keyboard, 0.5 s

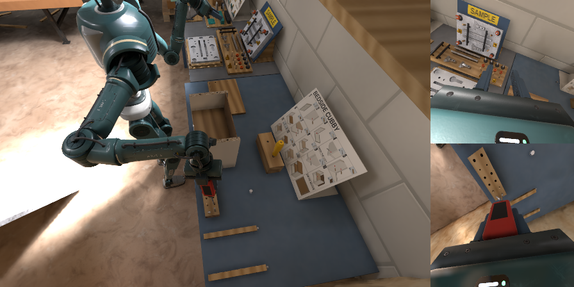R -19 649 240, 12 98 -17, 99 -14 -10, 42. L 20 527 1129, 77 57 28, 34 1 -94, 40. Base. Camera 1712, 1 85 53, 100 -1 0

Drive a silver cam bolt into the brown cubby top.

R> d2 f20 s7 x22
